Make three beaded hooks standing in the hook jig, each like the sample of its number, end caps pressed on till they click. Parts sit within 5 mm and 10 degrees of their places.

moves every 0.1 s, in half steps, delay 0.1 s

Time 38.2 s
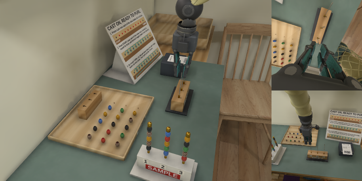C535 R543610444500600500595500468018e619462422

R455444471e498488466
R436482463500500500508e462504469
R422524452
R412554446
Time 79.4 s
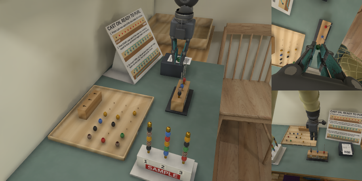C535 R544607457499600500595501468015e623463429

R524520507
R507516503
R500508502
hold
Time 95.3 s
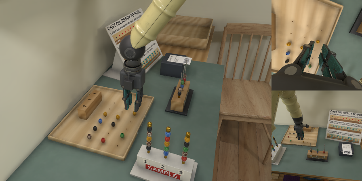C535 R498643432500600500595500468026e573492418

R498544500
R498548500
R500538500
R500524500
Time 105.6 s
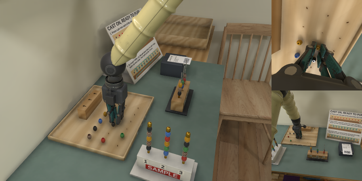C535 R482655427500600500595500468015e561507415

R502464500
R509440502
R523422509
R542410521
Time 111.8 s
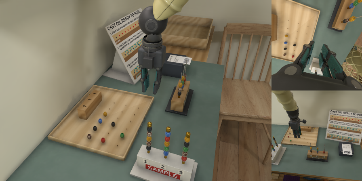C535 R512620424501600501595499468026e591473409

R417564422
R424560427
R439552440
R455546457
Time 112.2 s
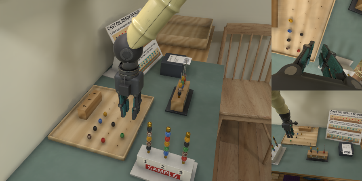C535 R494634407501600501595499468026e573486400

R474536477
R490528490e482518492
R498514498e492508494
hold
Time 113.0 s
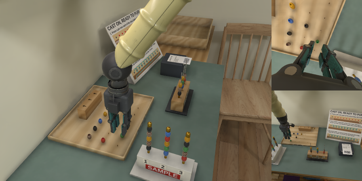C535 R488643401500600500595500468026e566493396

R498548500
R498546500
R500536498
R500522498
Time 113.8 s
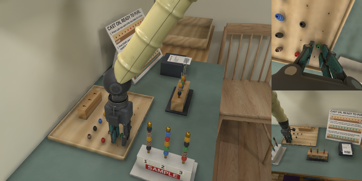C535 R487655401500600500595500468026e560502397

R500498498500500500485
hold
hold
R500500500
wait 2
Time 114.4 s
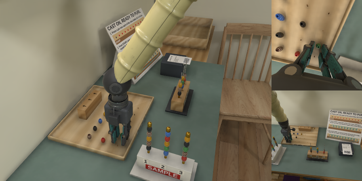C535 R487655401500600500595500468017e560502397

R500500500500500500494
hold
R500486500
R502466500
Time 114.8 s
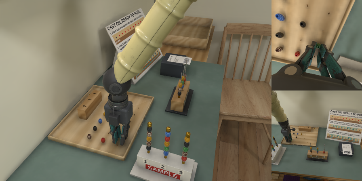C535 R487655401500600500595500468015e560502397

R513440511
R532420532
R549410553
R562412568e576428536
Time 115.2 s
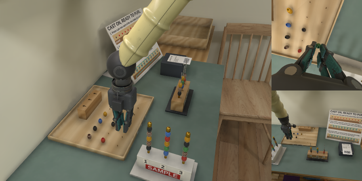C535 R492641405499600500595501468015e567493399

R570414576
R575414578
R578418581
R578424585
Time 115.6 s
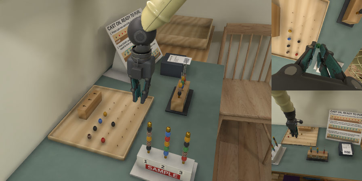C535 R507622422499600500595501468015e585477408

R582436590
R587450593e586462544
R591464596e581472543
R594476598e578480548
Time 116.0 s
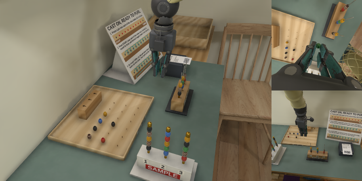C535 R526609442499600500595501468015e606467419

R591488596e573488549
R587494593e566494549
R578500583e556498541
R562506566e542502532
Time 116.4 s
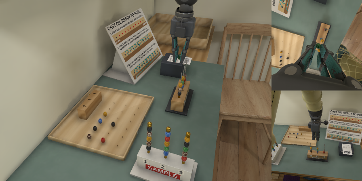C535 R545606462499600500595501468015e623464430

R543512544e521504522
R522518524e501506512
R506516509
hold
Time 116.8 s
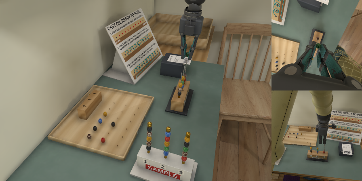C535 R553609471500600500595500468015e629464436

R500502500
R502500500
hold
hold
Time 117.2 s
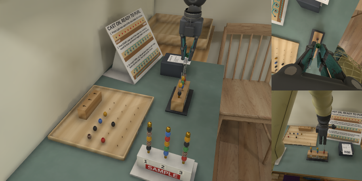C535 R553610471500600500595500468015e628465436

R498502498
R498506498
R498508498
R500510500
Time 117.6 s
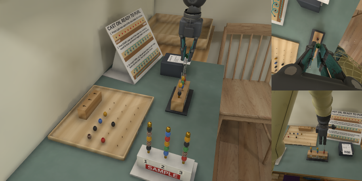C535 R552611471500600500595500468015e628465436

R500510500
R500510498
R500510498
R500508500
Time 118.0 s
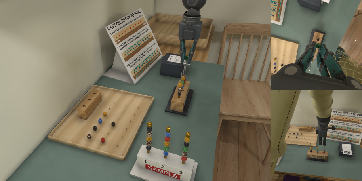C535 R552613471500600500595500468015e626466437

hold
hold
hold
R500520498
R500542498
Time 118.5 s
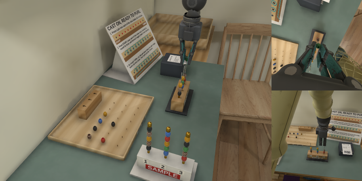C535 R552614471500600500595500468015e626467438

R500556500
R500558500
R500546498
R502528498500500500511
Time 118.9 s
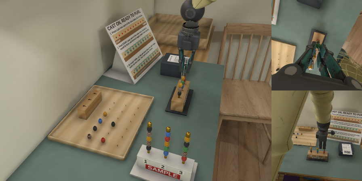C535 R552625471500600500595500468015e619471441

R502512498
hold
hold
hold
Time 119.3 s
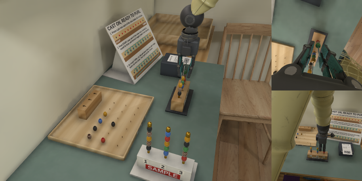C535 R553629470500600500595500468026e617473442

hold
R500476500
R500450500
R500416498
R497394495e559456462
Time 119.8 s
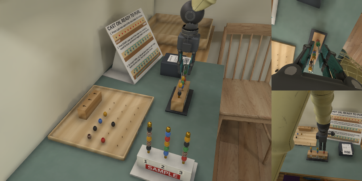C535 R552624471500600500595500468026e620471441

R485392487e548458457
R468406476500500500500e528468459
R446442459
R426478445
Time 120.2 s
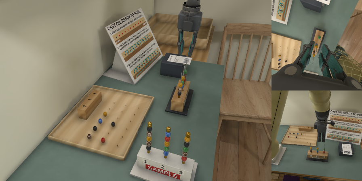C535 R549602468500600500595501468026e630462432

R409514432
R399536426
R399548424
R401550426
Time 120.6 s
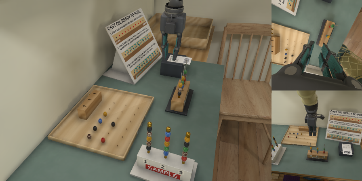C535 R530602454500600500595500468026e616465425

R401550424e405540462
R399550424e406544457
R399550424
R401550424
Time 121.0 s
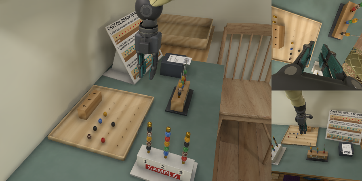C535 R509613437501600500595499468026e594474417

R401552426
R399552424
R399550424
R401550424
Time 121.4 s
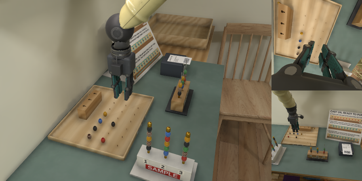C535 R487624421501600500595499468026e575486408

R404548429e430570452
R411546432
R426542443
R446540459
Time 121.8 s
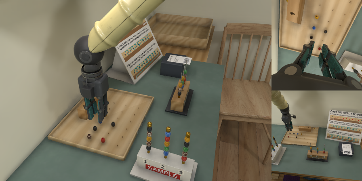C535 R466635405501600500595499468026e559502398

R468532478
R486526493
R496514499
hold
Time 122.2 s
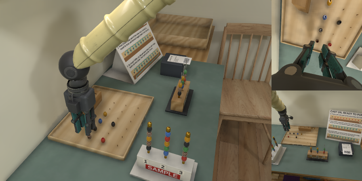C535 R458642399501600500595499468026e553511395

hold
hold
R500516502
R500536502
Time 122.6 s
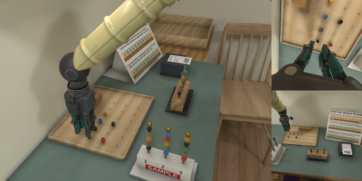C535 R458643399500600500595500468026e553511395

R498548500
R498548500
R500538500
R500524500
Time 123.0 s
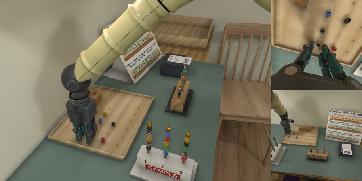C535 R458653399500600500595500468026e550517395

R502512500
hold
hold
hold
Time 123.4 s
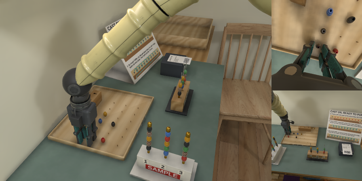C535 R458655399500600500595500468026e549519396

R500498500500500500485
hold
hold
hold
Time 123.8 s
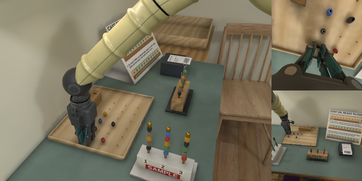C535 R458655399500600500595500468015e549519396

R500496498
R500478500500500500494
R505456503
R528436514
R555426527
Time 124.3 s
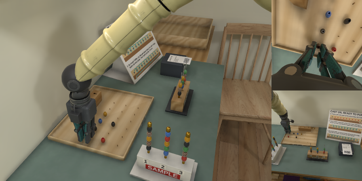C535 R458650400500600500595500468015e551516396

R581424541e562408521
R598426552e574406527
R607430556e579410533
R607434558e584414535
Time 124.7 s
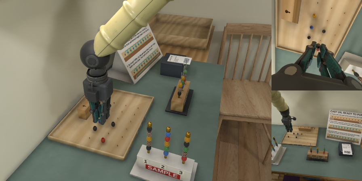C535 R474634408499600500595501468015e564496400

R607434556
R609436556
R609438557
R612440559
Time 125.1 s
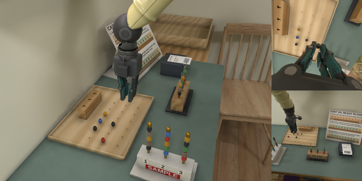C535 R497620420499600500595501468015e584478408

R614448560
R614458560e596452526
R612472559e587460523
R607486556
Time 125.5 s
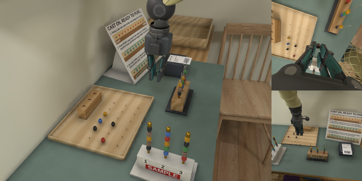C535 R522609433499600500595501468015e606466415

R589498548
R568506536
R540516522
R516520509
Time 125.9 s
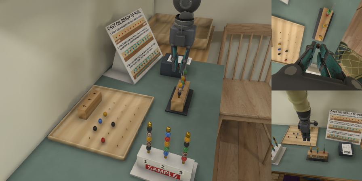C535 R542607443499600500595501468015e620461421

R505514503
hold
hold
hold
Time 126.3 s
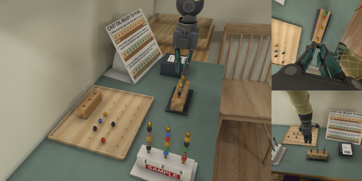C535 R544610445500600500595500468015e619461422

hold
R498502500
R498504500
R500506498
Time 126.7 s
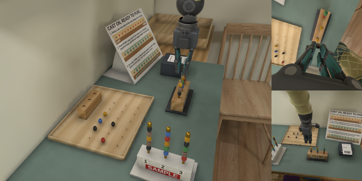C535 R544610445500600500595500468015e619462422

R500508498
R500508500
R500508500
R500508500
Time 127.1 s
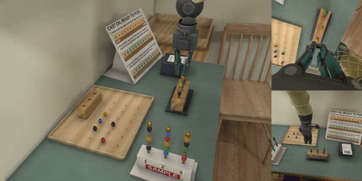C535 R544612445500600500595500468015e618462422

R500508498
R500506498
hold
hold
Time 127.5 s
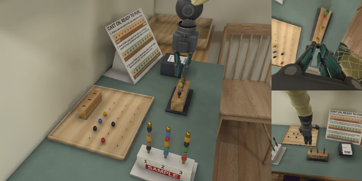C535 R543614445500600500595500468015e617463423

hold
R500514500
R500530500
R500538500
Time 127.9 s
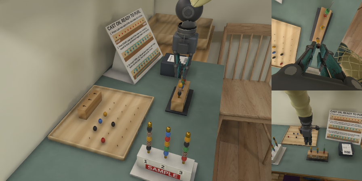C535 R544616445500600500595500468015e616463423

R500538500
R502530500
R502520498500500502511
hold
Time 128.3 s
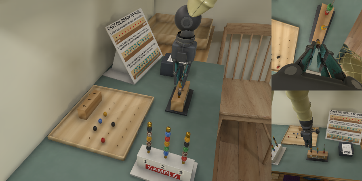C535 R544623445500600500595500468015e611467425

R500502500500500500500
hold
hold
hold
R500478498
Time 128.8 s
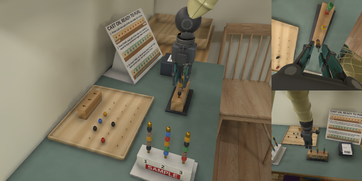C535 R544624445500600500595500468026e610468426

R500452498
R497424495e545468473
R490406490
R468414478
